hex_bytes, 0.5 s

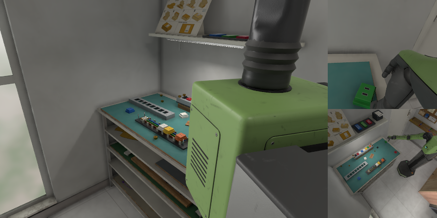R 595 576 891, -1 92 38, 98 -6 17, 38, tips 15 10 124, 15 83 126, 6 43 74, -10 40 66. Base. Camera 1483, 1 40 92, 100 -1 0

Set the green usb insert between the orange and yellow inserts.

8EA83A9538888CC79E9A1800800800800800800800800800800800800800800800
